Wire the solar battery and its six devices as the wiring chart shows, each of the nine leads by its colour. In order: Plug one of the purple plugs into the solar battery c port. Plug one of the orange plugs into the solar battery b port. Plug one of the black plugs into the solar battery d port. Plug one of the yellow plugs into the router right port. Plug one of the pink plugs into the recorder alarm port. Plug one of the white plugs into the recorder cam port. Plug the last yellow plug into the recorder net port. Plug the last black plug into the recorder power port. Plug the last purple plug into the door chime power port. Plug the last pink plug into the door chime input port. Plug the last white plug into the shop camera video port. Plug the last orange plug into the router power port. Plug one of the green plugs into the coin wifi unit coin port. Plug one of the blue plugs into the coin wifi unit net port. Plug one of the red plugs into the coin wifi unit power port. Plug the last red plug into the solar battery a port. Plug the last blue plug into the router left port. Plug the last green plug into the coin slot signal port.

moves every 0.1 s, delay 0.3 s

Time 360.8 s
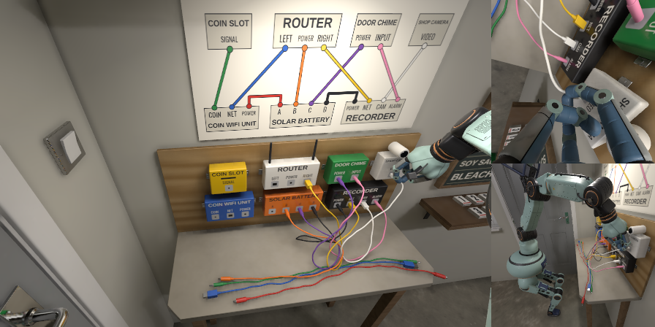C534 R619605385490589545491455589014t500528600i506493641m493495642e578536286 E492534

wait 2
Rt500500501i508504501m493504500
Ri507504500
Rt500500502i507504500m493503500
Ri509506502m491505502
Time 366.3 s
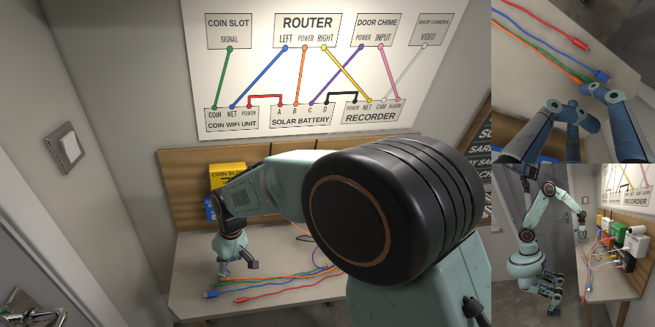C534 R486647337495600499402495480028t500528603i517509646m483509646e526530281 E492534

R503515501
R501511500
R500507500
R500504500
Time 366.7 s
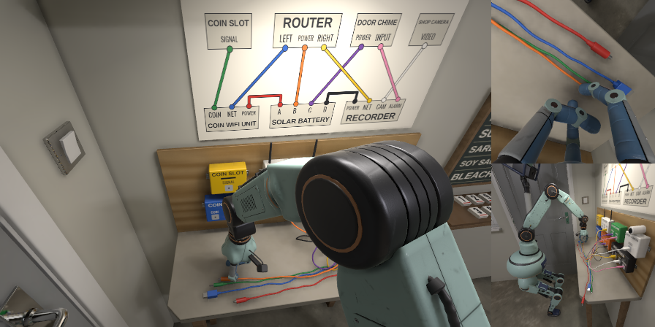C534 R491657340495600499402495479028t500528602i517509646m483509646e526535286 E492534

hold
R500502500
hold
Ri502502501
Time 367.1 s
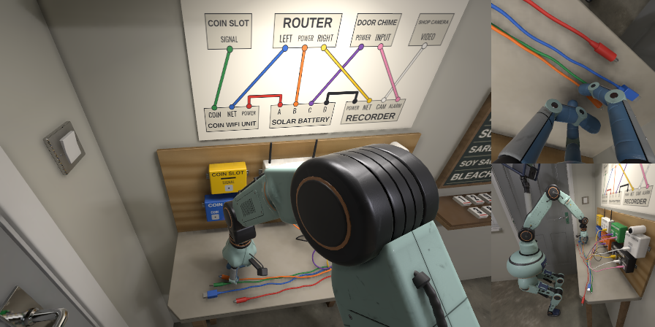C534 R491660340495600499402495479028t500528602i516509646m483509646e525536288 E492534

Ri509506500
hold
Ri510506501
Ri509506502
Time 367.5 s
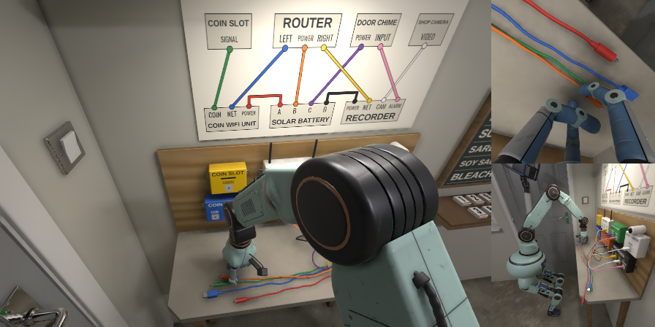C534 R491660340495600499402495479028t500528603i516509646m483509646e525536288 E492534

Ri506504501
hold
hold
hold
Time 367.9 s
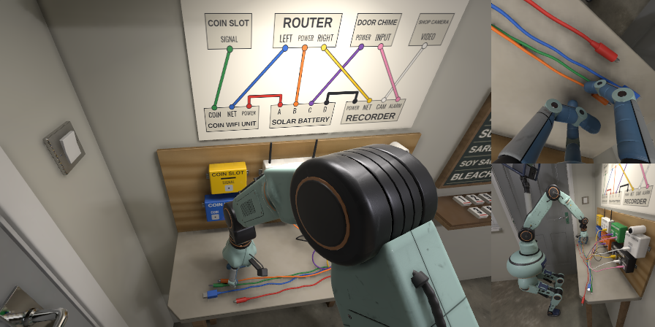C534 R491660340495600499402495479035t500528602i525514646m483509646e525536288 E492534

hold
hold
R500498500500499501500
R500495500
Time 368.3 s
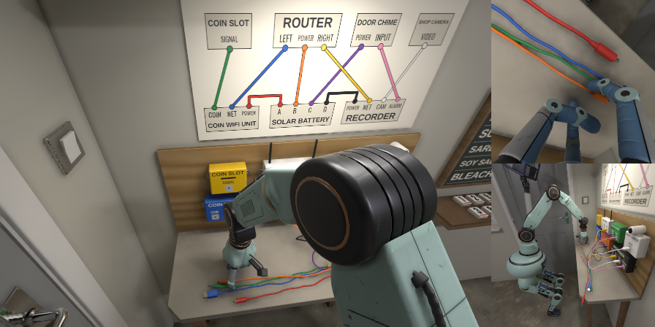C534 R491660340495600499402495479038t500528603i529516646m483509646e525536288 E492534

R500494500
R500495500
hold
R500499500
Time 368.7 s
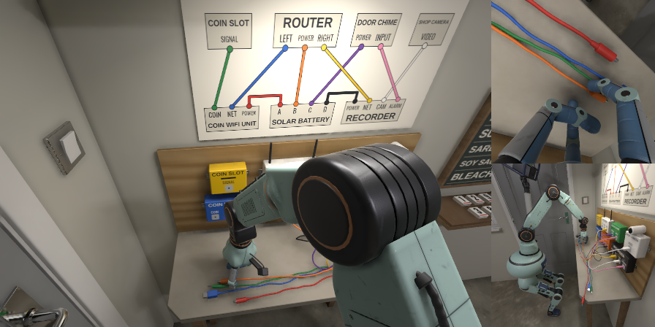C534 R491659340494600499403494478038t500528602i529517646m483509646e526536287 E492534

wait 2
Ri492495501
hold
Ri491495500
Ri493496499
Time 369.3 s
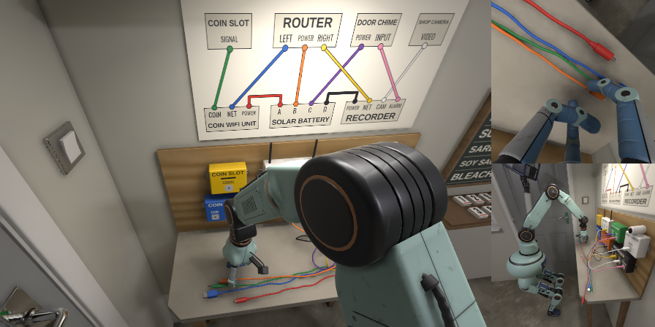C534 R491658340494600499403494479038t500528602i529517646m483509646e526535287 E492534

hold
hold
hold
hold
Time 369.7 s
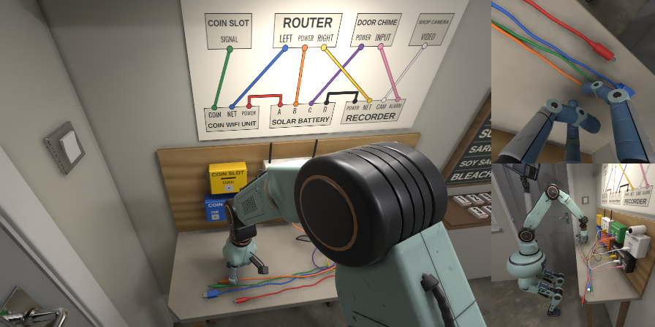C534 R491658340494600499403494479031t500528603i520511647m483509646e526535287 E492534

hold
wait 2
R499504499
R498507498500501499500
R496506495
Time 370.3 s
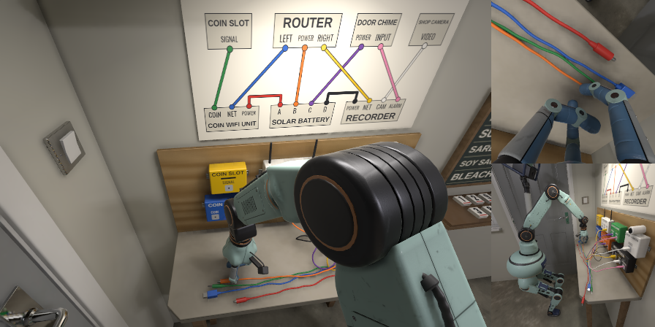C534 R491658340494600499403494479029t500528603i517510646m483509646e526535287 E492534

R495503492
R495502492
R495502494
R497502497i502502502
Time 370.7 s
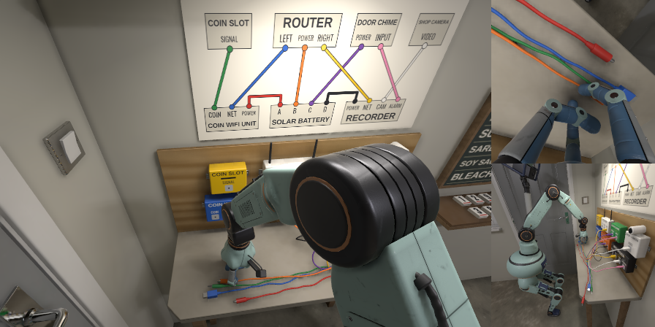C534 R490660338495600499402495480027t500528602i515508645m483509646e525536287 E492534

hold
hold
R499500499
R499498498
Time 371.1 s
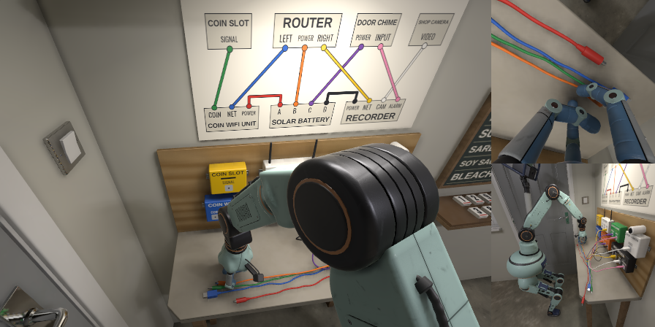C534 R488660336495600499402495479025t500528603i514506644m483509646e524535286 E492534

hold
R500501500
hold
hold
hold
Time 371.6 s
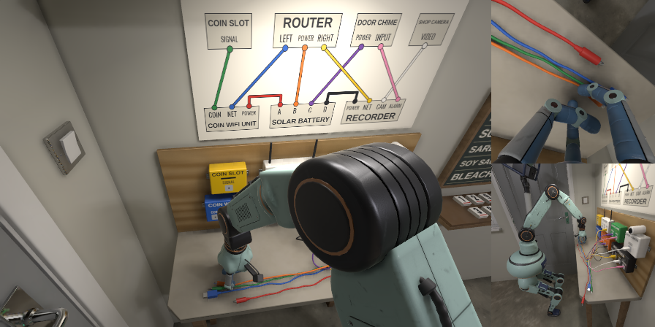C534 R488659336495600499402495479027t500528602i515508646m483509646e524535286 E492534

Ri489494497m511495498
hold
R500501500i489494497m511494497
Ri492496497m509495496
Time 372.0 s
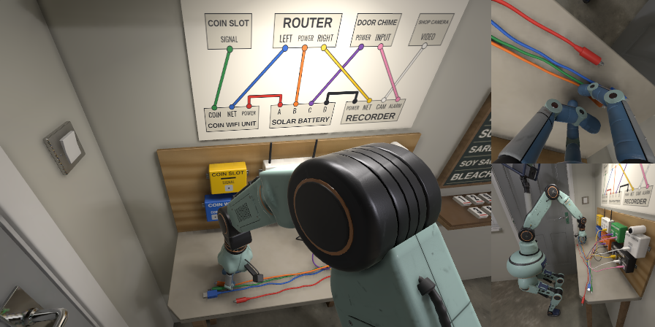C534 R488660336495600499402495479027t500528602i515508646m483509646e524535286 E492534

hold
hold
Rt500500498m506498497
Rt500499497
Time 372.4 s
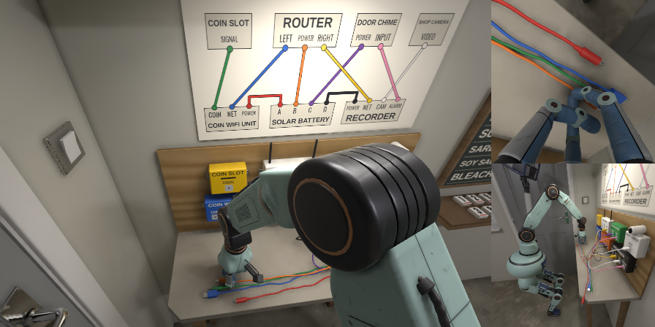C534 R488660336495600499402495479012t500528603i505502644m493503644e524535286 E492534

hold
hold
hold
R500498500t500501501
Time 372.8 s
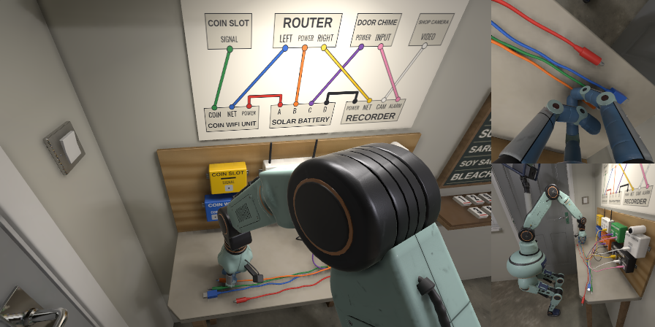C534 R488660336495600499402495479011t500528600i505501643m493502644e524535286 E492534

R500496500
Rt500501502
Rt500500502
Rt500500501
Rt500499498
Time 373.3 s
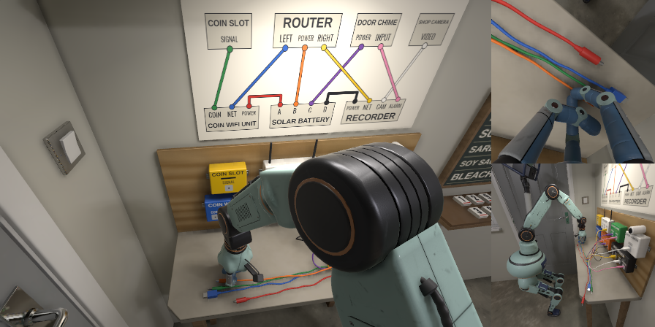C534 R488659336495600499402495479011t500528600i505501644m493502644e524534286 E492534

Ri509507503m492506502
Rm491507502
Ri509507502m491506502
Ri506504501
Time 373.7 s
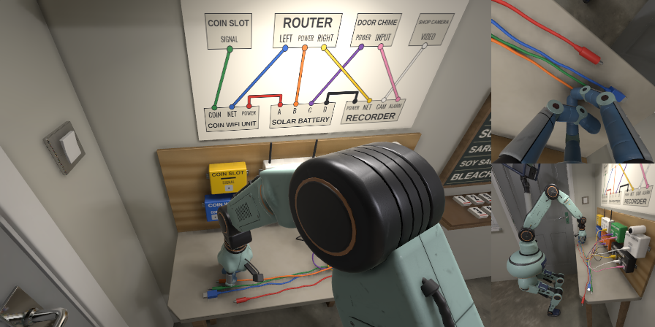C534 R488659336495600499402495479011t500528601i505501644m493502644e524534285 E492534

Rt500501501
hold
Rt500501501
Rt500500501
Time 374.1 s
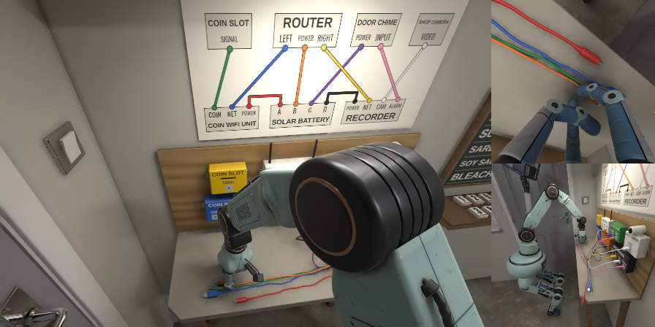C534 R488659336495600499402495479025t500527600i514508646m484509646e524534285 E492534

Rt500500501
Rt500500501
hold
hold
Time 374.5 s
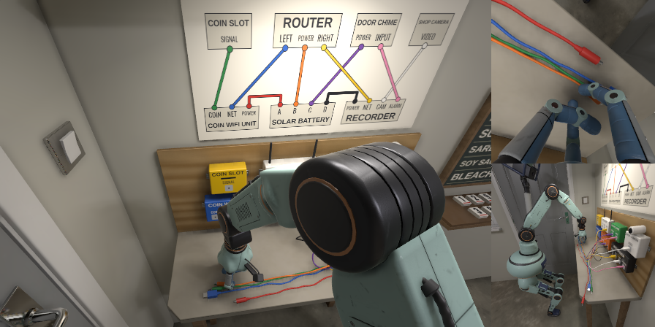C534 R488659336495600499402495479028t500528601i516509646m483509646e524534285 E492534

hold
hold
R500501500
hold
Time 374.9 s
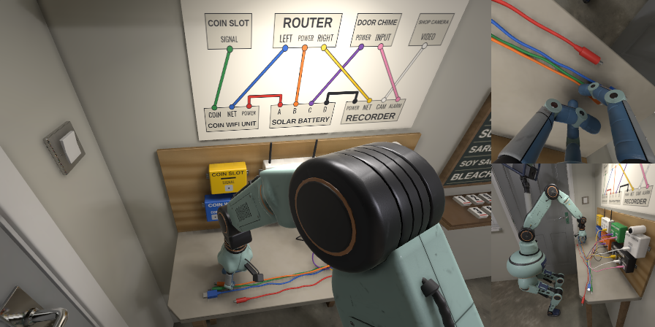C534 R488659336495600499402495479028t500528602i516509646m483509646e524534285 E492534

hold
hold
R499500501
R497500504
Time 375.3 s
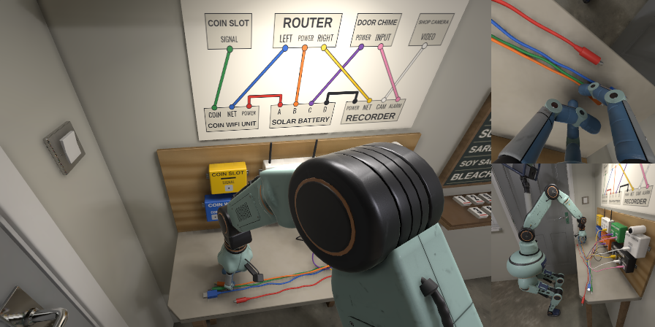C534 R488659336495600499402495479028t500529602i516509646m483509646e524535286 E492534

R496501506
R497501507
R497500507
R496500506
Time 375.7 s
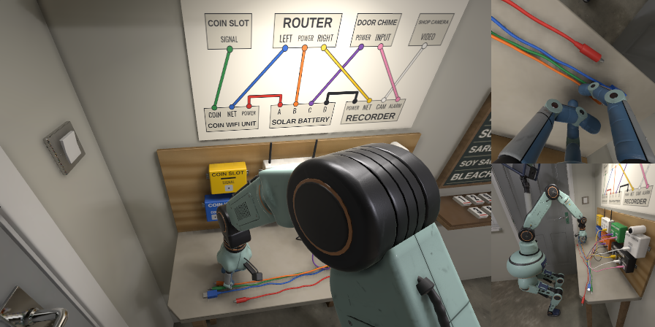C534 R487659337495600499402495479028t500528602i516509646m483509646e524535286 E492534

R496501506
R496501506
R497500507
R497500507
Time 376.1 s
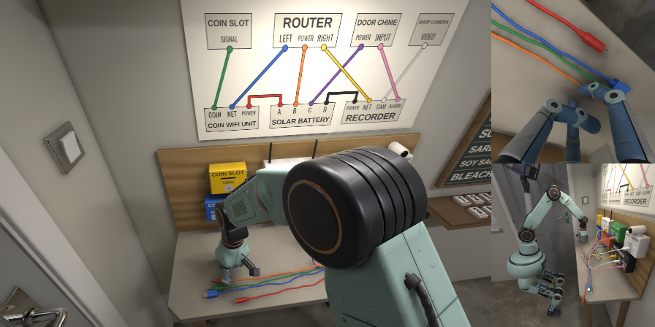C534 R486659340495600499402495479028t500529602i516509646m483509646e523537287 E492534

R497501505
hold
hold
hold
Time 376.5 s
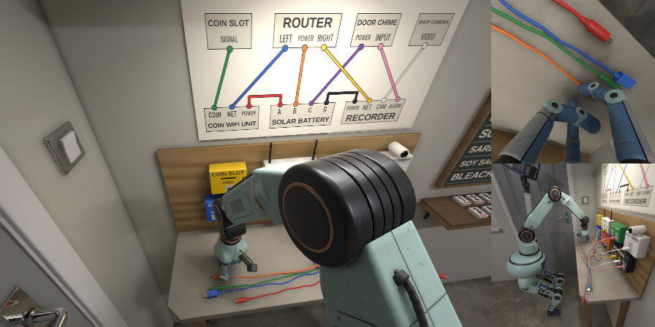C534 R484659342495600499402495479028t500528602i516509646m483509646e522538289 E492534

hold
hold
R500490500
R498480499
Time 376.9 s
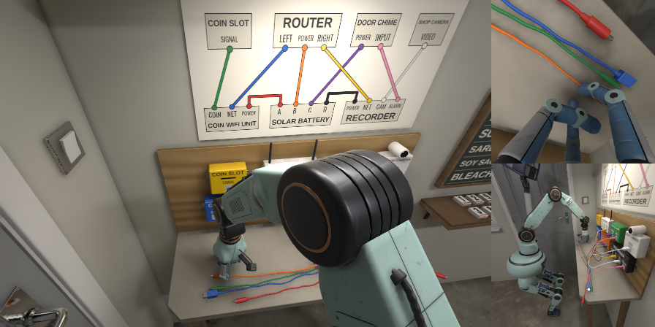C534 R484659343495600499402495479028t500529602i516509646m483509646e522539289 E492534

R490472493500501500500
R482467488
R482473488500501500500
R486480491500501500500
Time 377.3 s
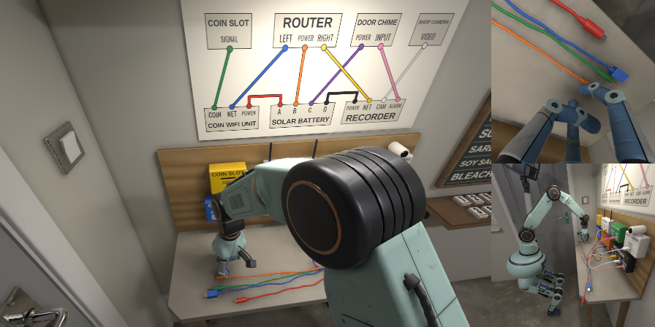C534 R483654342495600499402495480028t500529602i516509646m483509646e523537287 E492534

R493490496500501500500
hold
hold
hold
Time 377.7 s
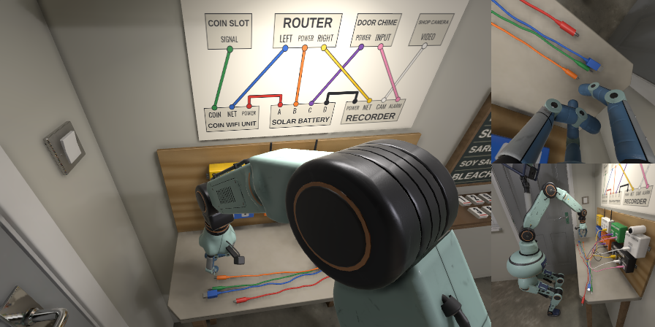C534 R477643338495600500402495481028t500528602i516509646m483509646e523531281 E492534

R504506500500499500500
R508512500500498500500
R513518499500497500500
R516522499500497500500
R516523499500497500500
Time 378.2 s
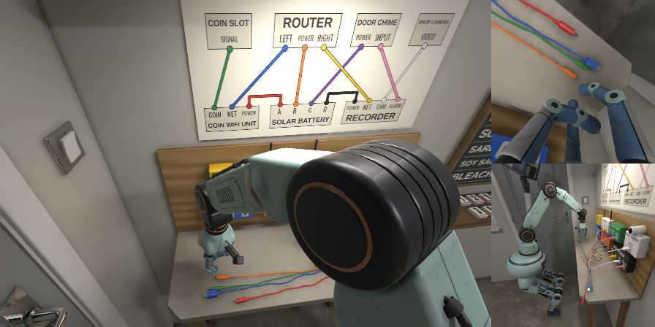C534 R477644338495600500402495481028t500529602i516509646m483509646e523531281 E492534

R512521500500497501500
R507518500
R502515500
R500511500
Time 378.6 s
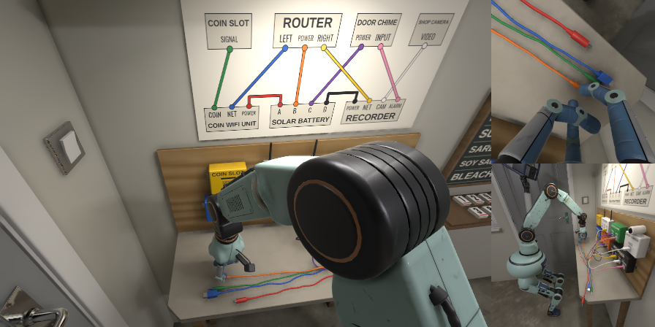C534 R483653337495600499403495477028t500528602i516509646m483509646e524533284 E492534

R500508500
hold
hold
Rm500501500
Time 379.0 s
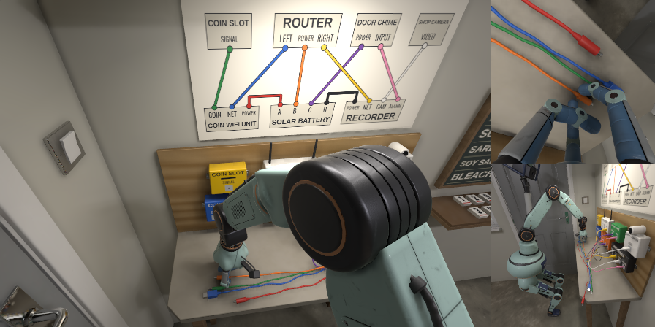C534 R485659337494600499403494475028t500529602i516509646m483509646e523536287 E492534

hold
Rm500501500
R500501500
hold
Rm500500501
Ri501501501
Ri501502501m499499501
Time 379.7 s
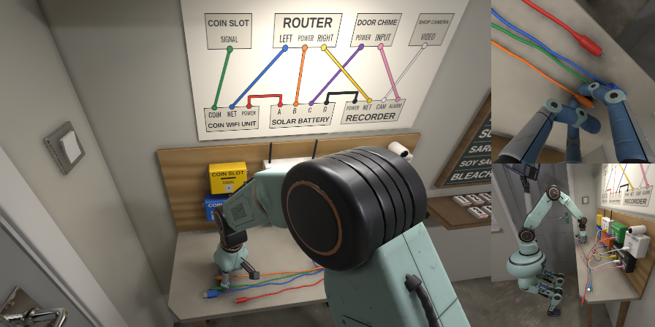C534 R485660337494600499403494475028t500529602i516509646m484510646e523536287 E492534

hold
Ri501502501m498499501
R501500499
R501498499
R501499500i501500500m498499500
R500501500i500499499m500500499
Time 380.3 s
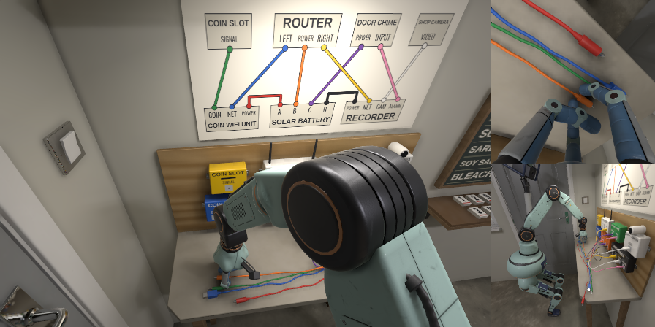C534 R485660337494600499403494475028t500529602i516510647m484510647e523536287 E492534

Rm501501499
hold
hold
R500499500
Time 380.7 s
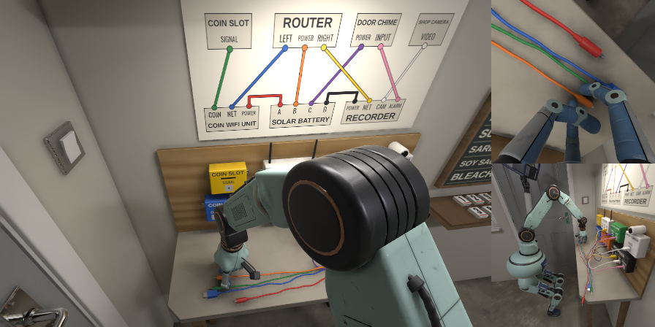C534 R485660337494600499403494475029t500528602i517510647m482509647e523536287 E492534

R500498501
hold
hold
hold
Ri490494498m511494497
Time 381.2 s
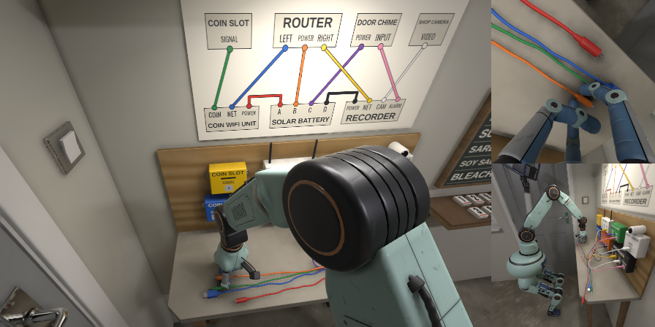C534 R485660337494600499403494475029t500529602i517510646m483509647e523536287 E492534

hold
Ri490494497m511494497
Ri490494496m509495496
Ri491495495m508495496
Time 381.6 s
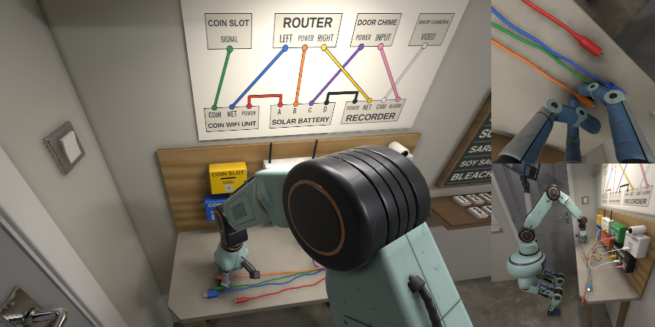C534 R485660337494600499403494475022t500529602i513507646m488507645e523536287 E492534

Ri488494494m512495494
Rt500500499i486496493m514497493
Rt500499497i484498491m517499491
Rt500499498i482499490m519501490
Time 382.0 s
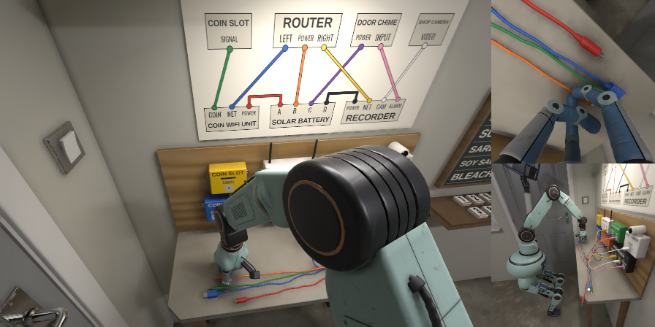C534 R485660337494600499403494475013t500528602i508502644m493501644e523536287 E492534

Ri481501490m520502489
Ri481501489
Rt500500501i497493497m501503501
Rm491504507
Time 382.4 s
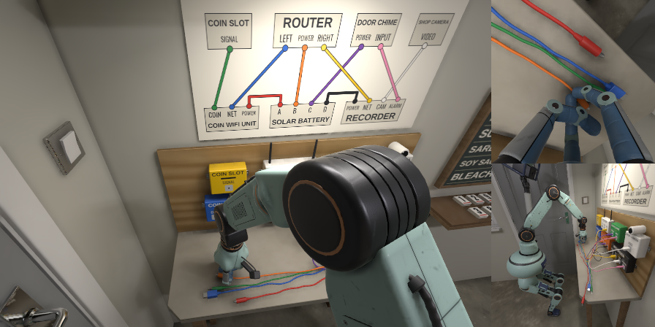C534 R485660337494600499403494475011t500528600i506504645m495499643e523536287 E492534

R500499500t500501502i504491500
R500497500
R500496500
Rt500500498m494506505
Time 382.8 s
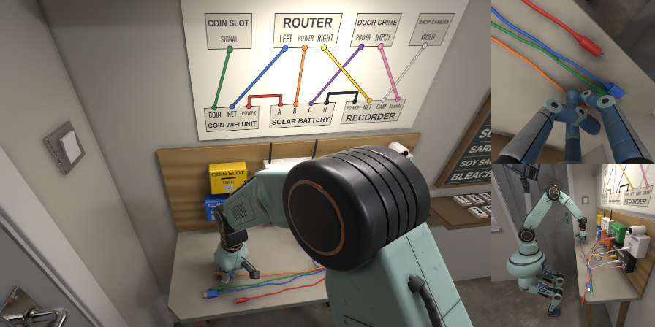C534 R485660337494600499403494475012t500528601i501507643m506494636e523536287 E492534

hold
Rt500499498
Ri507498503m496505503
Ri512501502m490509507
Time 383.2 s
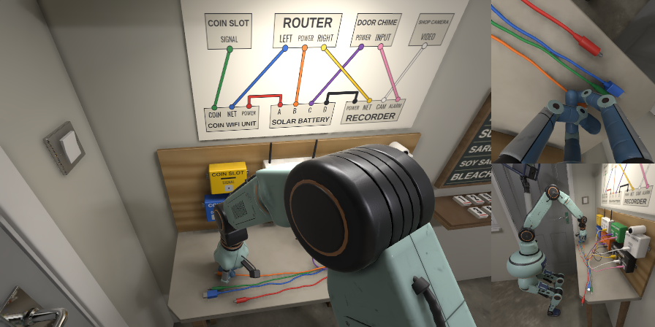C534 R485658337494600499403494475012t500528600i501507644m505494637e523535286 E492534

Rt500500501i511501502m490509507
Ri509502501m489509506
Rt500501502i505502501m489507504
Rt500501502m489506503
hold
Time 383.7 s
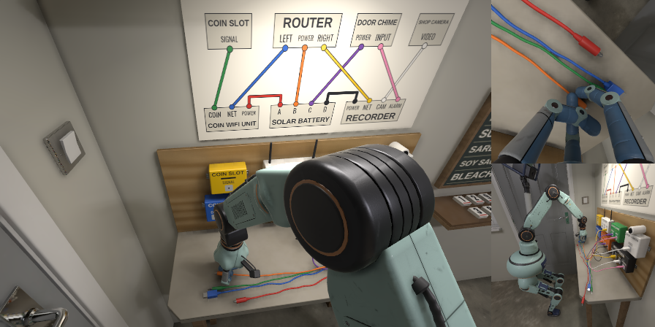C534 R485658337494600499403494475013t500528600i511507646m497501642e523535286 E492534

Rt500499498m490506503
Rm489508504
Rm488509504
Rm489509504
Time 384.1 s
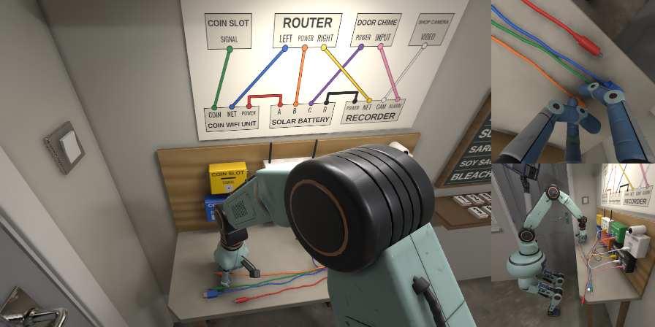C534 R485658337494600499403494475025t500529602i516509647m486507645e523535286 E492534

Rm492508503
Rt500500501m496506503
Rt500501501m501503502
R498503501t500501502m504500502
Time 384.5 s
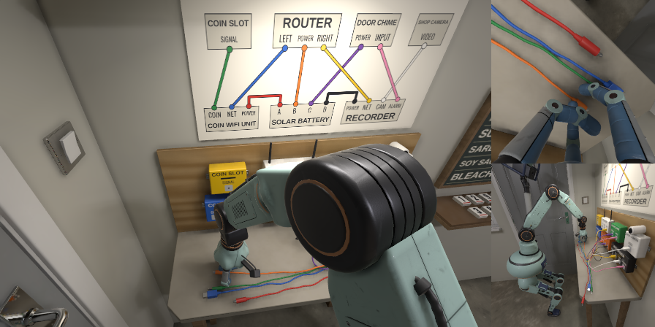C534 R485658338494600499403494475030t500527600i516509647m480511647e523535286 E492534

R497504503m507498501
R497505504m506496500
R497505505m501497500
R497504505m494500500
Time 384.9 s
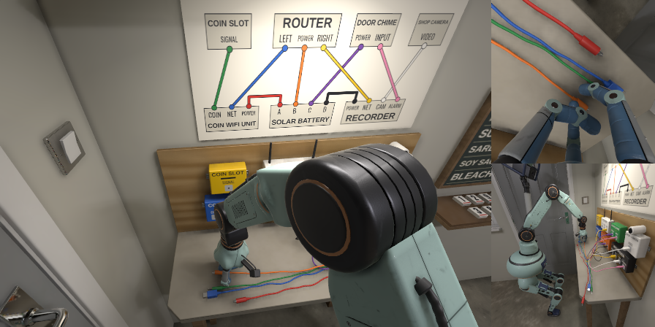C534 R485658338494600499403494475029t500528601i516509647m483511647e523535286 E492534

R497504505m491502500
R497503505m491503500
R498502503m491505501
Rm488509504
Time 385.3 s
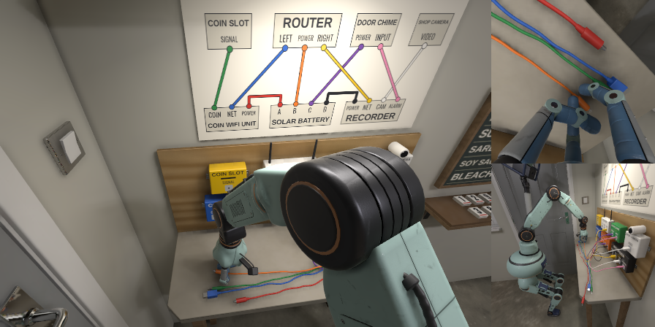C534 R484659340494600499403494475022t500529602i516509647m491505645e523537288 E492534

Rt500500499m488512505
Rm492511505
Rt500500501m497508504
R500501500t500500501m503502502
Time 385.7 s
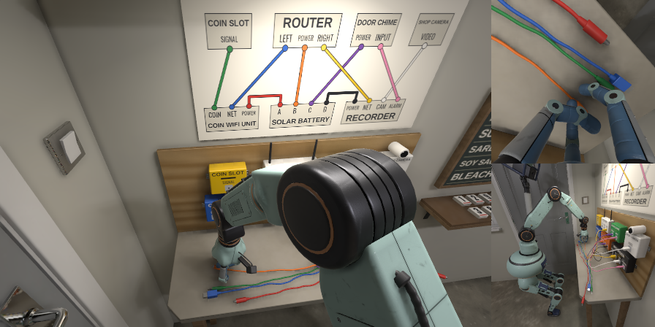C534 R483660341494600499403494475027t500528602i516509647m484507644e522538288 E492534

R500500500m506497502
R499501500m506494501
R500502500m505490499
Rm501490498
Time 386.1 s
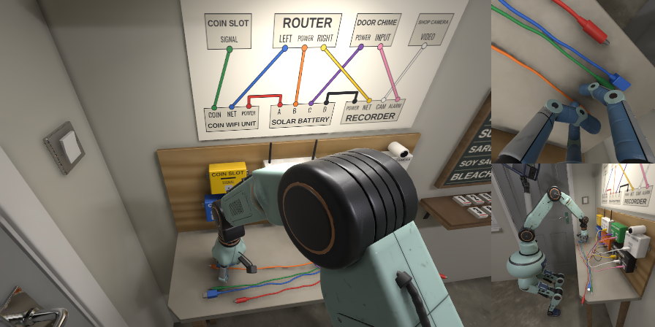C534 R483659341494600499403494475030t500529602i516509647m482514647e522538288 E492534

Rm497495498
Rm496503499
Rm496506500
Ri497498499m501506501
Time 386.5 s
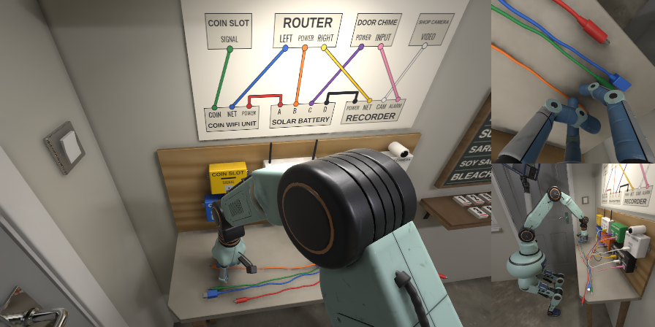C534 R483660341494600499403494475024t500529602i516509647m488505647e522538288 E492534

Ri496497500m504505502
Rm510502500
Rm509499500
Rm502497500
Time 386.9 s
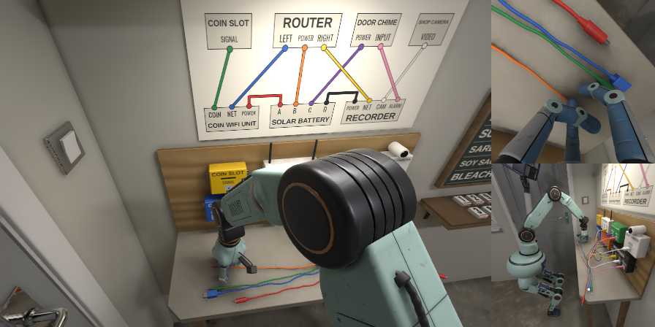C534 R483660341494600499403494475026t500529602i516509647m485508646e522538288 E492534

Rm497497500
Rm495498500
hold
hold
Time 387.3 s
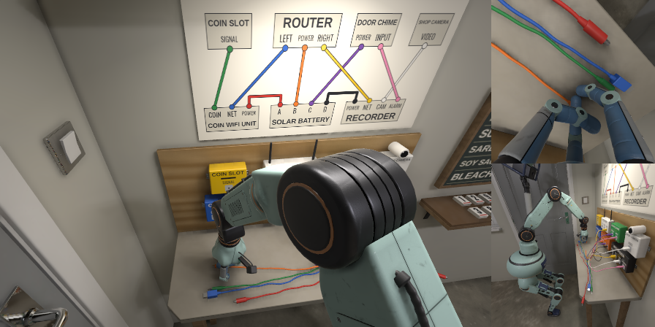C534 R483660341494600499403494475019t500528602i512507647m494509647e522538288 E492534

Rt500499498m498500500
Rt500499497m497500500
Rm496501501
Rm496501501
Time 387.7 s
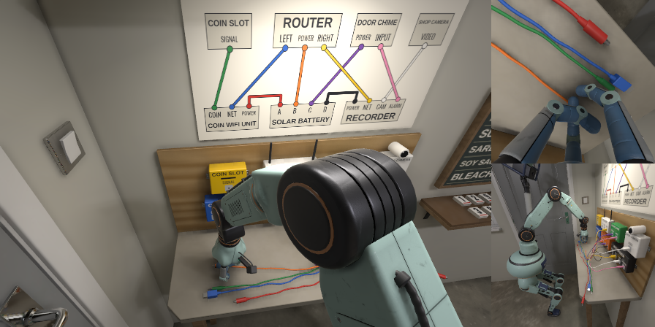C534 R483660341494600499403494475020t500528602i512507647m490507646e522538288 E492534

Rt500500501m499501501
R499500500m501501501
R498500500m503501500
R497500500t500501502
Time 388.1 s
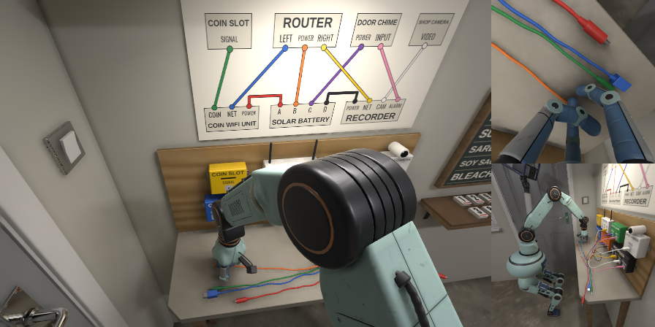C534 R483660341494600499403494475021t500528599i512507647m487507647e522538288 E492534

Rm501499499
hold
hold
Ri492496497m509494496
